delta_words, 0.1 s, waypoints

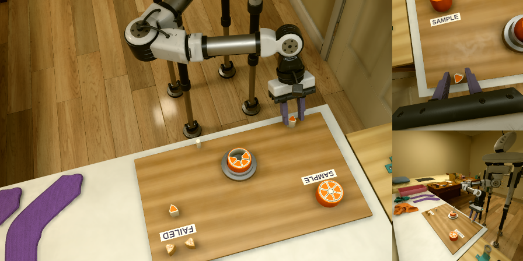R 192 907 574, 12 90 -42, -96 0 -28, 34. Camera 963, -7 85 52, 100 8 0

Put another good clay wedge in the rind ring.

R down 1
